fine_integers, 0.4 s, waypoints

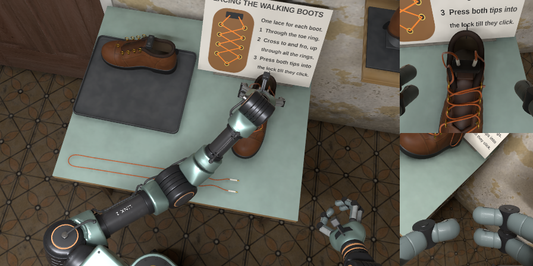R 602 -233 1018, 61 52 -59, 79 -34 51, 12, tips 0 -15 129, 12 14 131, -12 14 131. L 765 125 986, 57 20 -79, 35 -94 1, 100, tips 0 59 146, 12 -58 147, -12 -58 147. Base. Camera 188 -87 2144, 29 22 -93, 64 -77 1
60207,-23307,101825,-21413,-18008,-14106,1154,0,-1467,12927,1152,1398,13067,-1151,1396,13075,76488,12485,98627,-28346,-5253,-9649,10005,0,5911,14565,1152,-5811,14695,-1151,-5798,14707,0,0,0

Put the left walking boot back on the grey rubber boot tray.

60227,-23314,101813,-21410,-18008,-14119,1117,0,-1460,12929,1151,1353,13058,-1151,1406,13068,77638,12771,91520,-28391,-5126,-9631,10032,0,5934,14560,1151,-5775,14680,-1152,-5763,14692,14,-19,-4
